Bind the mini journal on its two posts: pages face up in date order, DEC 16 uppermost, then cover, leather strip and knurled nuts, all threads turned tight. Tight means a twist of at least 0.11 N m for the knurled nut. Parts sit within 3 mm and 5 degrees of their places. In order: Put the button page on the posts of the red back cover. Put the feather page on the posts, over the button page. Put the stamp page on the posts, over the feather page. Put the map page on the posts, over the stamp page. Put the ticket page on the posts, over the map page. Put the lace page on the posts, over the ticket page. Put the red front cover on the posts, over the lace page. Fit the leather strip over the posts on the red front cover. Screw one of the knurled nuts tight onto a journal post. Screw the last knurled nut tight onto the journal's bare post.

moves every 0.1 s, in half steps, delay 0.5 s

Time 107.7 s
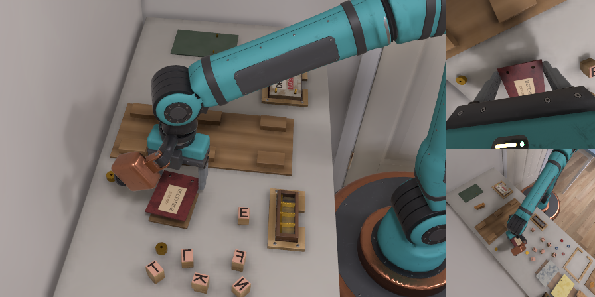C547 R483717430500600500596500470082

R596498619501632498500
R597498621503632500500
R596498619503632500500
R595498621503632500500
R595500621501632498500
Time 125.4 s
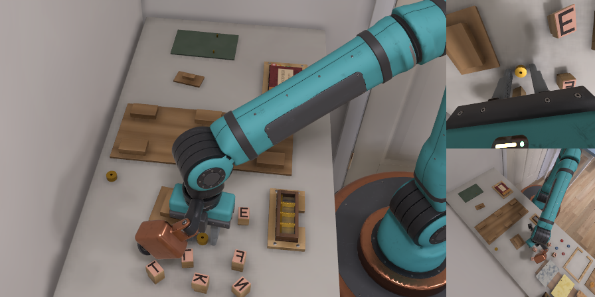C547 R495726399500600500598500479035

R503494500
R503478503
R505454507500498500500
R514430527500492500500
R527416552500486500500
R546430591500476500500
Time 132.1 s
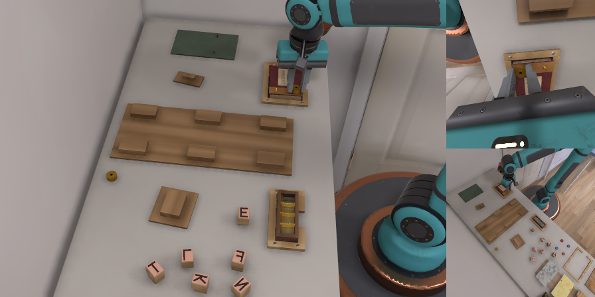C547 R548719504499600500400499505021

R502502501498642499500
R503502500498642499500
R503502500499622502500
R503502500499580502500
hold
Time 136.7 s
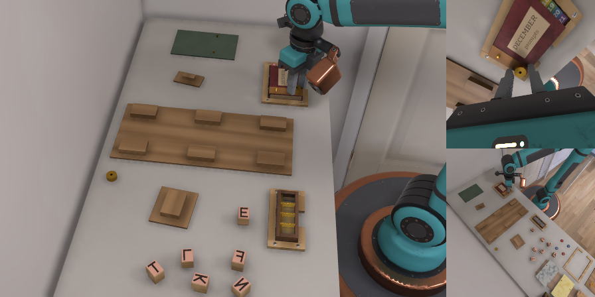C547 R548719504500600500572501569029

R502498501500640500500
R502498501500640500500
R503498500500640500500
R503498500502642501500
R503498500502642501500
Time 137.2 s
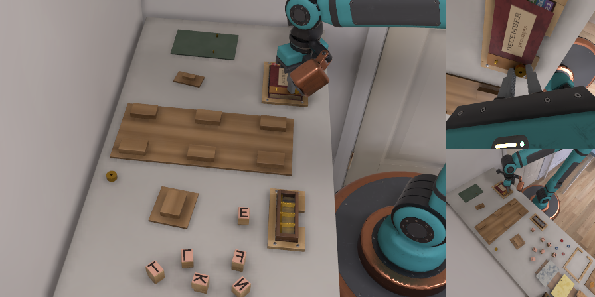C547 R548719504500600500593500536021

R503498500502642501500
R503498500500640500500
R503498500500640500500
R503498500500640500500
R503498500501640498500
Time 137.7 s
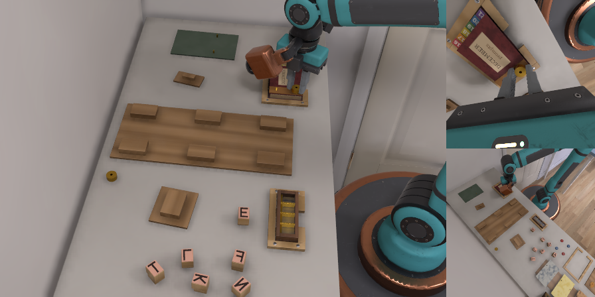C547 R548719504500600499580499440021

R503498500501642498500
R503498500501642498500
R504498498500642500500
R504498498500640500500
R504498498498640499500
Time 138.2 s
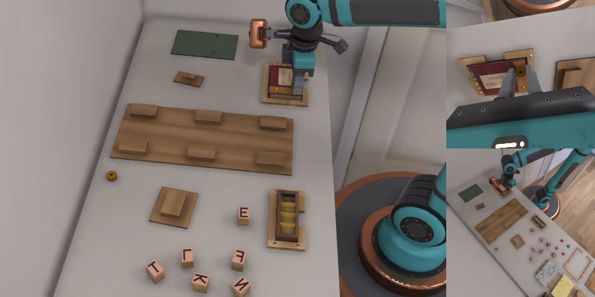C547 R548719504499600499491499400021

R501498498500640497500
R501500498500642497500
R501498498498642499500
R503498500498642499500
R503498500498640499500
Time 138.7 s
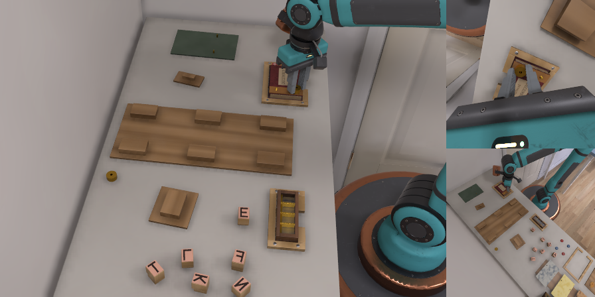C547 R548719504499600500410499456021

R503498500498640499500
R503498500500640500500
R501498498499642502500
R501498498499642502500
R501498498499620502500
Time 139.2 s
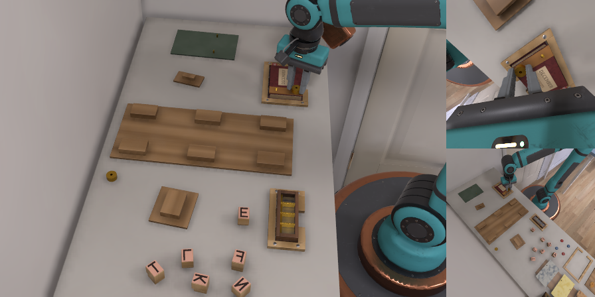C547 R548719504500600500416500554021

R502498501497578500500
hold
hold
hold
R501498498500500500500
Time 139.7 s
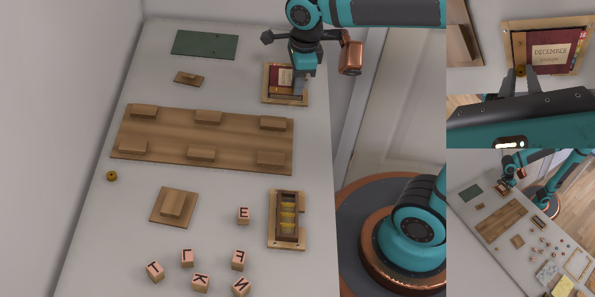C547 R548720504500600501501499600021

hold
hold
R503498500
R503498500500494500510
R503498500500458500508
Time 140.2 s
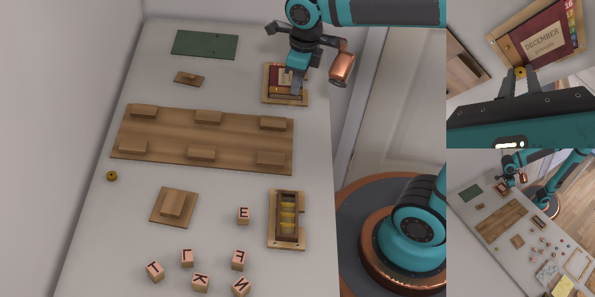C547 R548719504500600500535500594021

R503498500500414500500
R500498500500378500500
R500498500500364500500
R500498500500360500500
R503498500500360500500
R503498500500358500500
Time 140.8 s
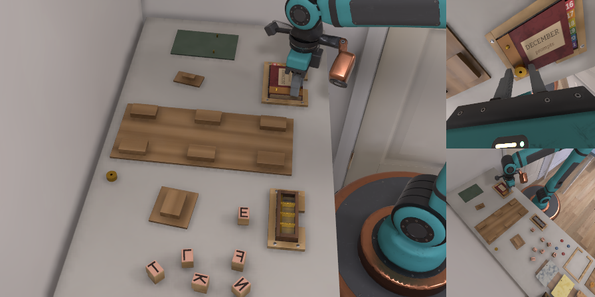C547 R548720504500600500530500595030

R503498500502360501500
R500498500502358501500
R501498498502360501500
R501498498500358500500
R503498500500360500500
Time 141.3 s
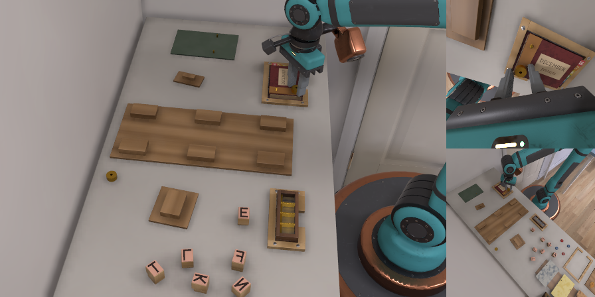C547 R548720504500600500441500581029

R502498501500360500500
R502498501499360502500
R502498501499358502500
R503498500499358502500
R503498500500358503500
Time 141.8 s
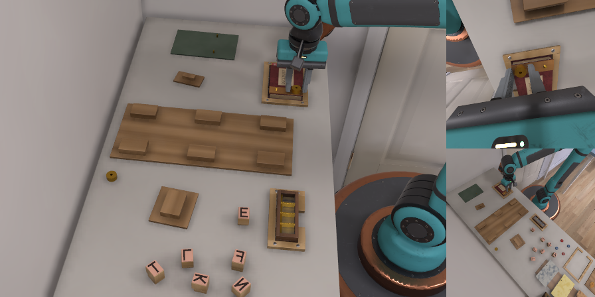C547 R548720504500600500400500492029

R503498500500360503500
R501498498502360501500
R500498500500360500500
R500500500500360500500
R502500501500360500500
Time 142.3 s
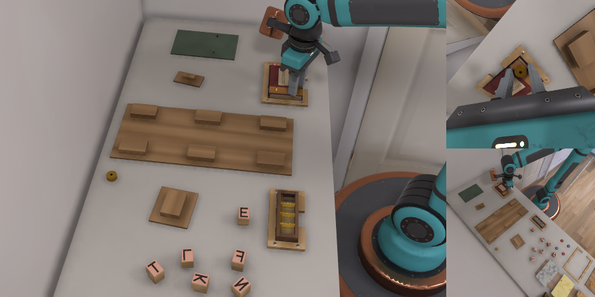C547 R548719504500600500454500411029

R503498500500360500500
R503498500500358500500
R503498500498358499500
R502498501498358499500
R502498501500360500500
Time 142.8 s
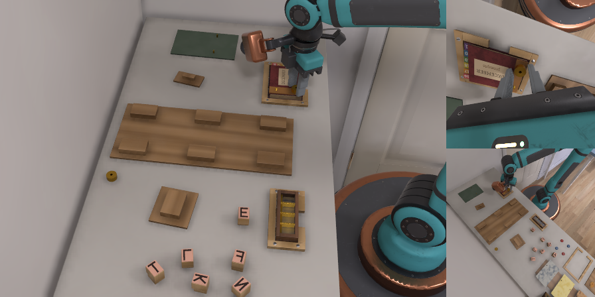C547 R548720504500600500552500414029

R500498500500360500500
R501498498500376500500
R501498498500418500500
R503498500500460500500
hold
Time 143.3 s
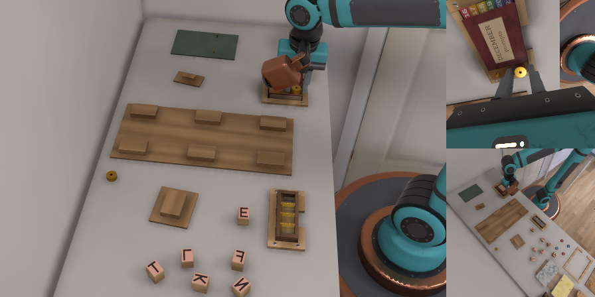C547 R548720504500600500600500499029

hold
hold
R500498500500546500471
R500498500500592500500
R501498498500630500500
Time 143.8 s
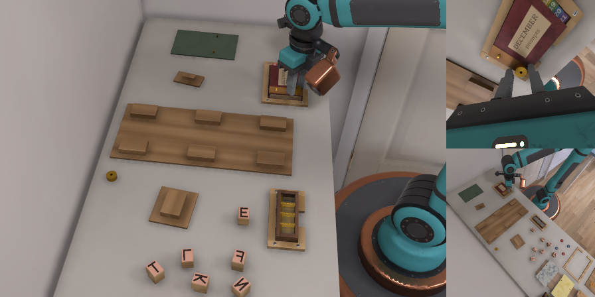C547 R548720504499600500573500569029

R503498500500640500500
R503498500500640500500
R503498500499640502500
R503498500499640502500
R502498501499642502500
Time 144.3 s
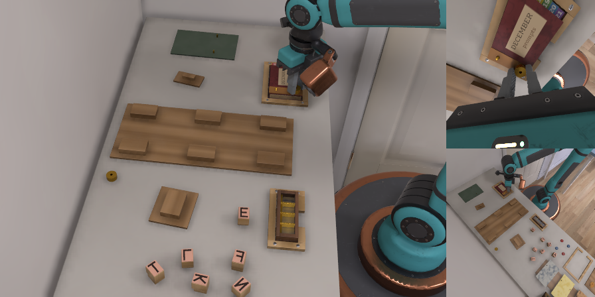C547 R548720504500600500584500554021

R502498501500642500500
R502498501500642500500
R501498498500640500500
R501498498500640500500
R501498498500640500500
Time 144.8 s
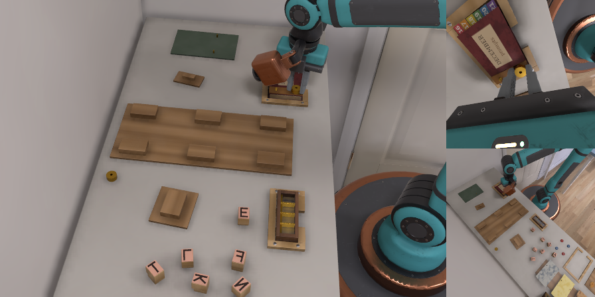C547 R548720504500600500590500457021

R503498500500640500500
R503498500500642500500
R503498500500642500500
R502498501500642500500
R502498501500640500500
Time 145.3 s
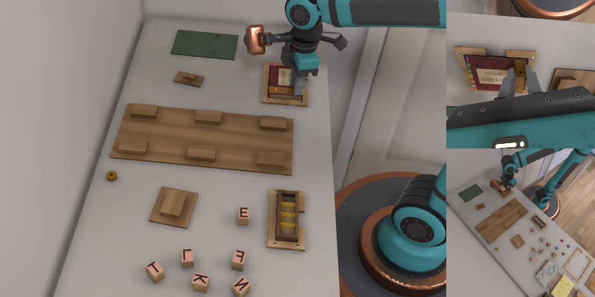C547 R548720504500600500511500401021

R503498500500640500500
R501498498500640500500
R501498498500642500500
R501498498498642499500
R503498500497642500500
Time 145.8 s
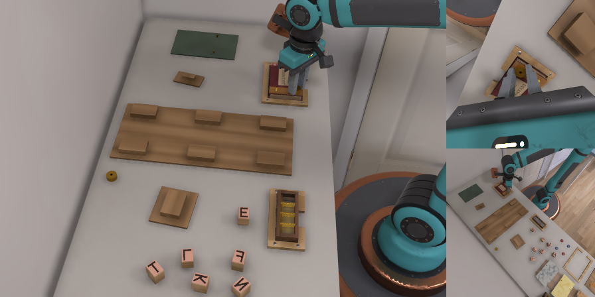C547 R548720504500600500421500439021

R503498500499640502500
R503498500500640500500
R500498500500640500500
R500498500498642499500
R502498501500642500500
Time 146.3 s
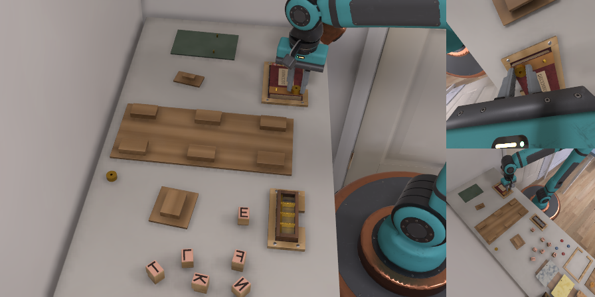C547 R548720504500600500406500535021

R503498500500620500500
R503498500500578500500
hold
hold
hold
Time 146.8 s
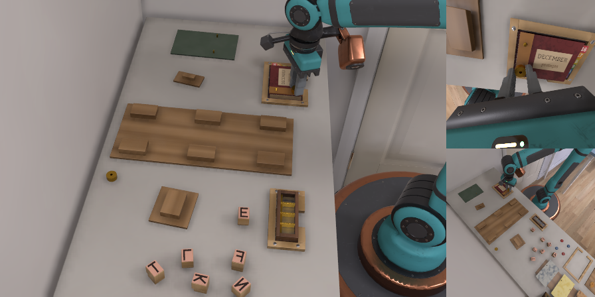C547 R548720504500600500481500598021

hold
R503498500500454500510
R503498500500410500508
R503498500500372500500
R500498500500362500500
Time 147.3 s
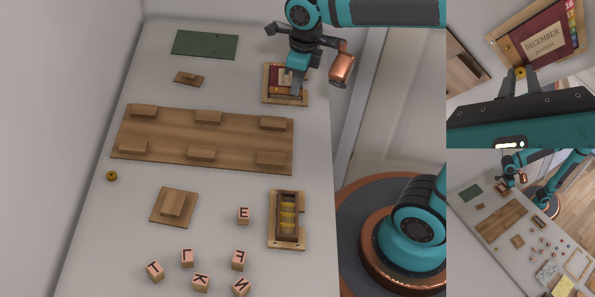C547 R548720504500600500535500594021

R500498500500358500500
R500498500500358500500
R503498500502358501500
R503498500502360501500
R503498500502360501500
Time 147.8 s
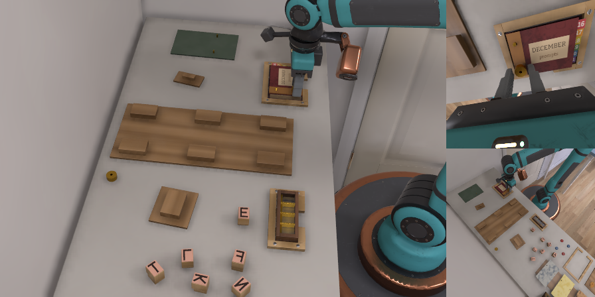C547 R548720504500600500497500600029

R500498500500360500500
R500498500500358500500
R502498501500358500500
R503498500502358501500
R503498500500360503500
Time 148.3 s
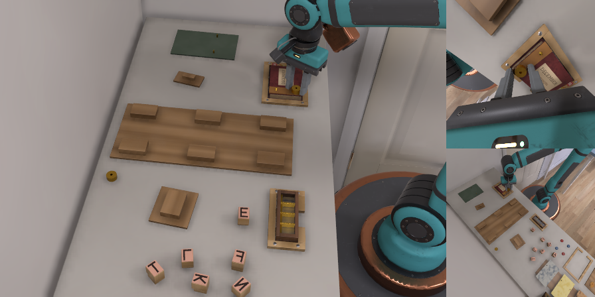C547 R548720504500600500413500549029

R501498498499360502500
R503498500500360500500
R502498501500358500500
R503498500502358501500
R503498500499360502500
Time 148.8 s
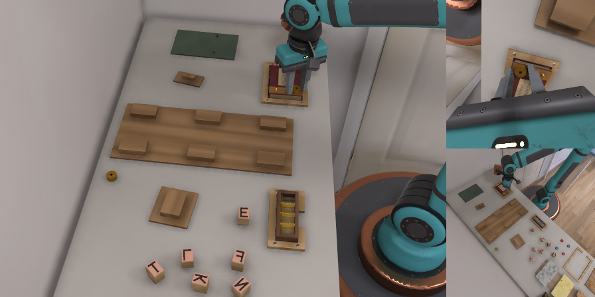C547 R548720504500600500413500452029

R501498498499360502500
R502498501499360502500
R500498500500358500500
R502498501500358500500
R503498500500360500500
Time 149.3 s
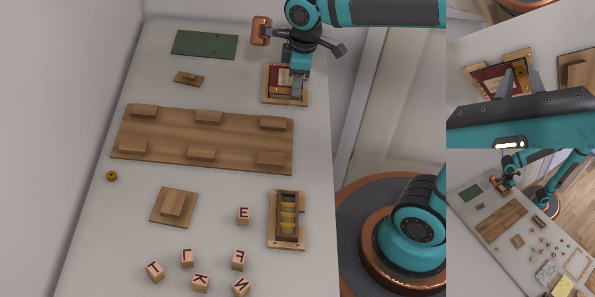C547 R548720504500600500496500400029

R503498500500360500500
R503498500500360500500
R501498498500358500500
R500498500500358500500
R500498500500380500500
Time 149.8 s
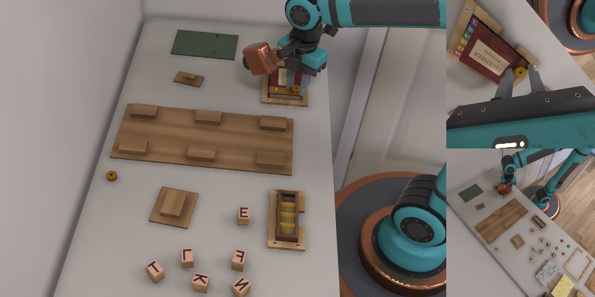C547 R548720504500600500583500444029

R502498501500422500500
hold
hold
hold
hold
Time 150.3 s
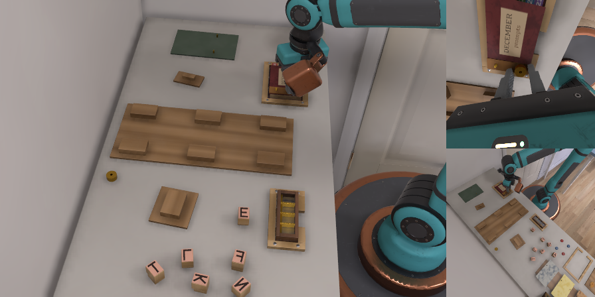C547 R548720504499600500591501541029

R503498500500546500471
R503498500500592500500
R503498500500630500500
R503498500498638499500
R501498498498640499500
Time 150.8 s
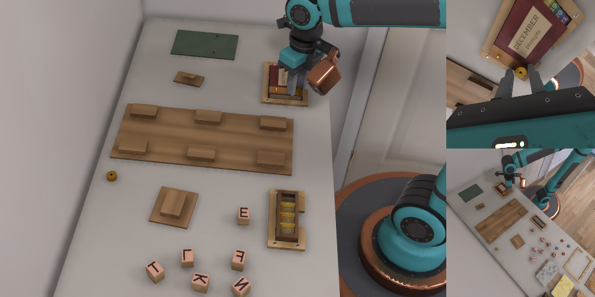C547 R548720504499600500572501569029

R501500498500640500500
R501500498500642500500
R503500500500642500500
R503498500500642500500
R503498500500640500500
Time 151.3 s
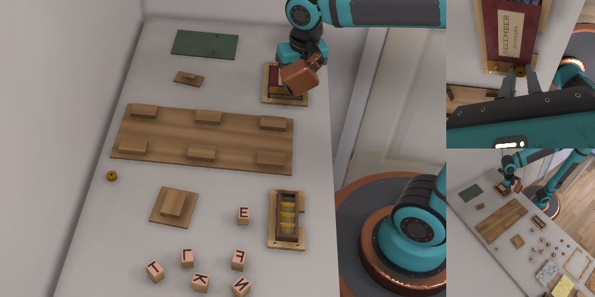C547 R548720504500600500599500517021

R503498500500640500500
R502498501500640500500
R500498500500642500500
R500498500500642500500
R501498498500642500500
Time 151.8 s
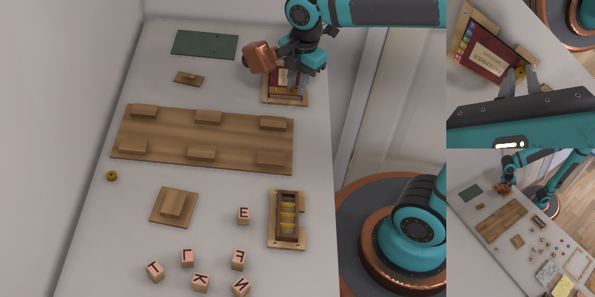C547 R548720504500600500566500425021

R503498500500640500500
R503498500500640500500
R503498500500640500500
R501498498500642500500
R501498498500642500500
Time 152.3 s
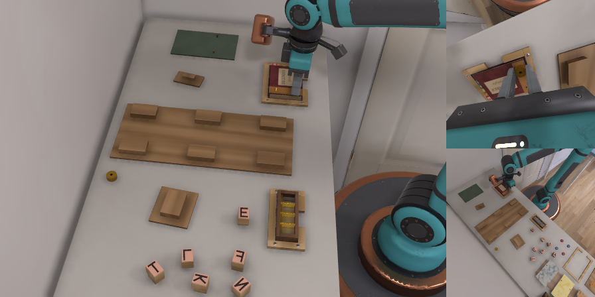C547 R548720504500600500470500404021

R500498500498642499500
R502498501498640499500
R502498501500640500500
R503498500500640500500
R501498498500642500500
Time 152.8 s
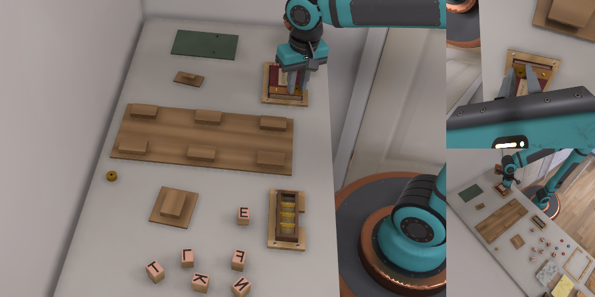C547 R548720504500600500403500475021

R501498498500642500500
R501498498499642502500
R502498501499640502500
R502498501499620502500
R502498501500578500500
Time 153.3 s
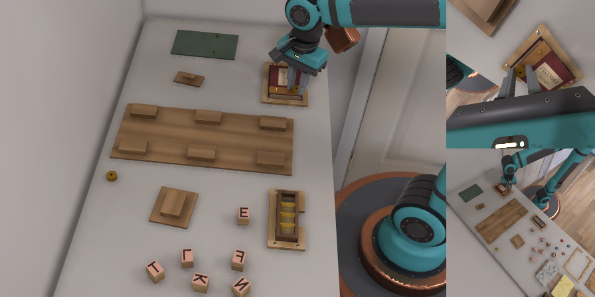C547 R548720504500600500428500569021

hold
hold
hold
hold
R503498500500454500510
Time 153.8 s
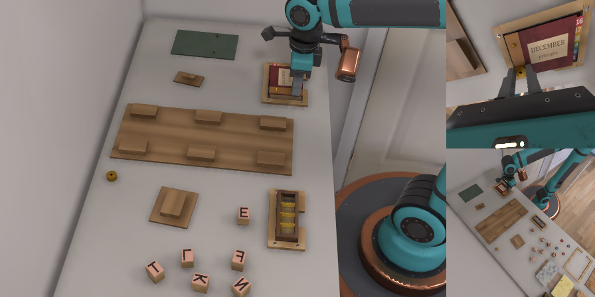C547 R548720504500600500520500598021

R503498500500408500508
R503498500500370500500
R501498498500360500500
R500498500500358500500
R500498500500358500500
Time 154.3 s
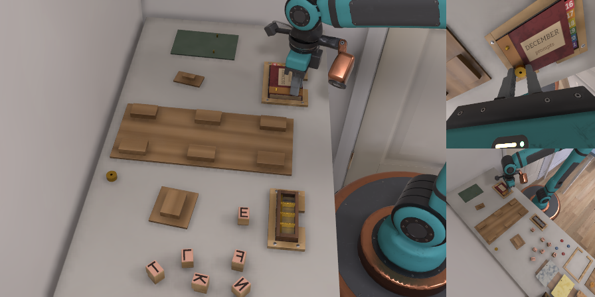C547 R548720504500600500535500594021

R502500501500358500500
R503500500502358501500
R503498500502358501500
R503498500502358501500
R503498500502358501500
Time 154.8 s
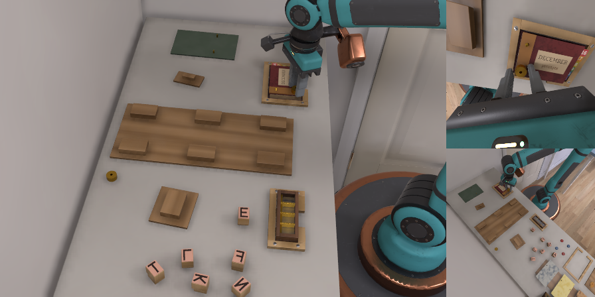C547 R548720504500600500456500590029

R501498498500358500500
R501498498500358500500
R500498500500358500500
R502498501500358503500
R502498501500358503500
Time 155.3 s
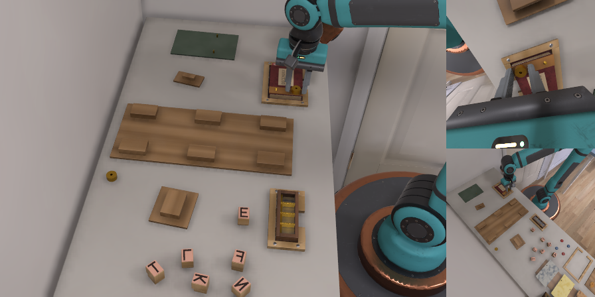C547 R548720504500600500400500509029

R503498500500358503500
R503498500500358500500
R503498500500358500500
R503498500500358500500
R502498501500356500500
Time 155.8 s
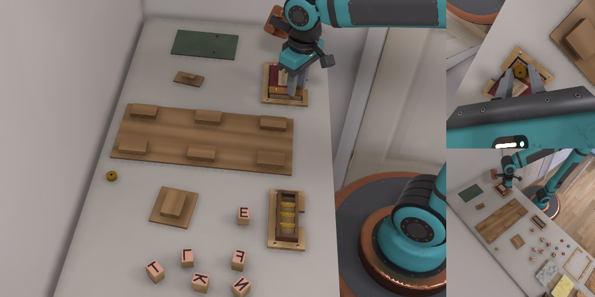C547 R548720504501600500441500420029

R503498500500356500500
R500498500500362500500
R501498498499400502500
R500498500499444502500
R503498500
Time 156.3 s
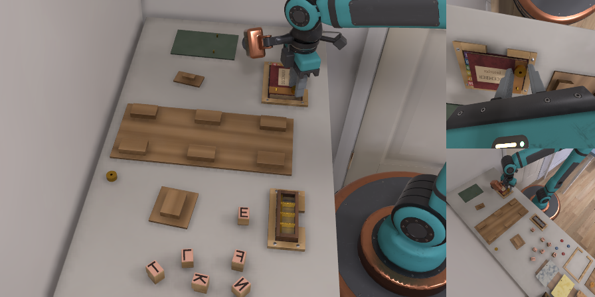C547 R548720504500600500538500408029

hold
hold
hold
R502498501500546500471
R500498500498592499500
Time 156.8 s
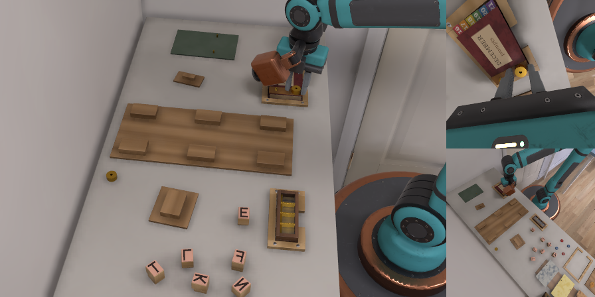C547 R548720504499600500595501468029

R500498500498630499500
R500498500500640500500
R502498501500640500500
R502498501500640500500
R502498501500642500500
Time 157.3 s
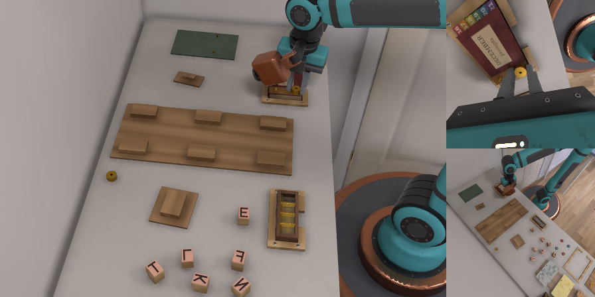C547 R548720504499600500591501459021

R503498500500642500500
R503498500500642500500
R503498500500640500500
R503498500500642500500
R503498500498642499500
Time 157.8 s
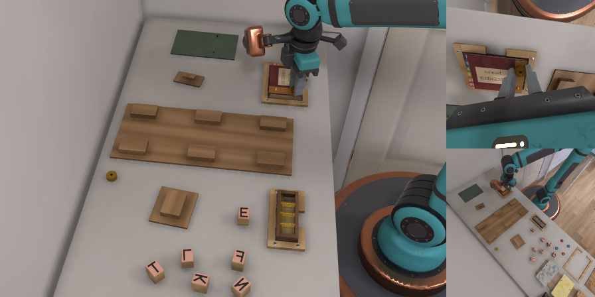C547 R548720504500600500515500401021

R503498500498642499500
R503498500498642499500
R502498501501642498500
R503498500501642498500
R503498500500642500500
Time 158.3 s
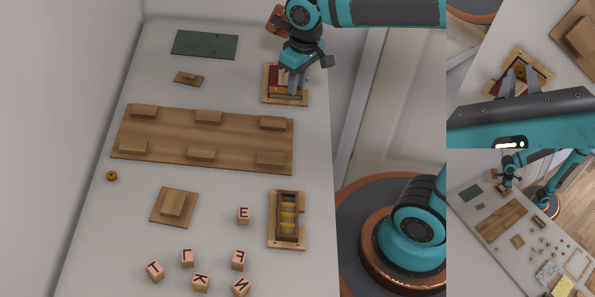C547 R548720504499600500424500435021

R503498500498644499500
R503498500497642500500
R503498500498644499500
R503498500500642500500
R503498500500634500500
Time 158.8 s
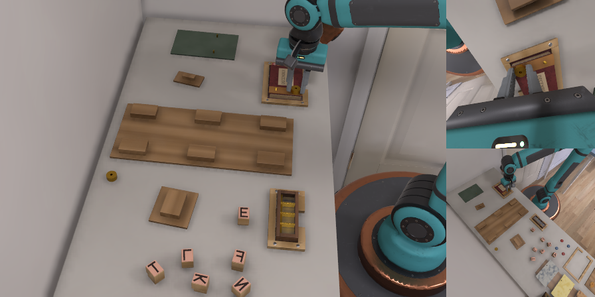C547 R548720504500600500405500531022

R501498498500596500500
R501498498499552502500
hold
R503498500499506502500
hold
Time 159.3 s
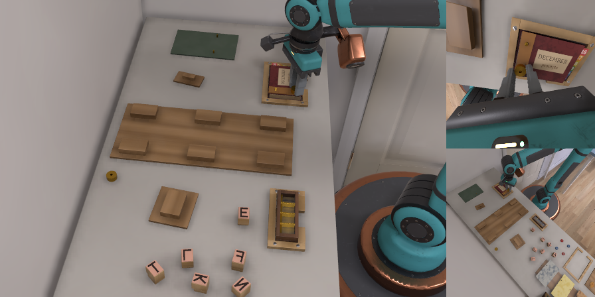C547 R548720504500600500477500597022

hold
R503498500500502500540
R503498500500500500540
R502498501500500500540
R502498501500500500530
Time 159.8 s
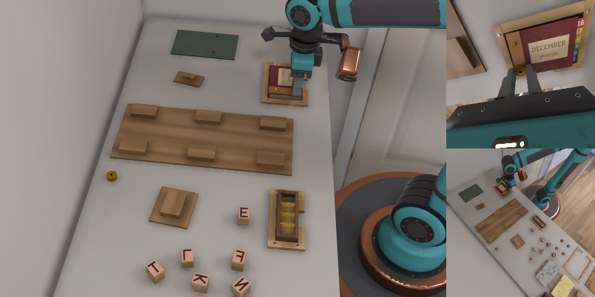C547 R548720504499600500509500600021

hold
hold
R495488493500498500500
R482470485500492500500
R454454467500482500500
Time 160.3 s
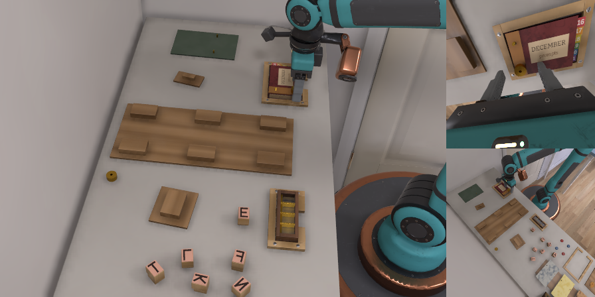C547 R548720504500600500509500600075

R421448445500468500500
R393458426500456500500
R373474412500448500500
R365488406499444502500
R361496402497442500500
